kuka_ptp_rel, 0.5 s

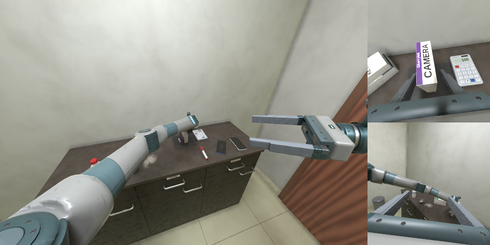R joints 54 31 -20 124 -78 68 -11, 509 -29 489, 6 98 -19, 100 -6 1, 128. L joints 71 22 -73 46 -147 69 73, 910 388 94, 48 43 -77, 67 -74 1, 76. Torso joints 808. Camera 139 38 696, 78 36 -51, 42 -91 0

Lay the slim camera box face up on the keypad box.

L: PTP_REL {A1 0.10, A2 -0.37, A3 -0.07, A4 -0.65, A5 -0.08, A6 0.22, A7 0.12}
L: GRIP(28.5)
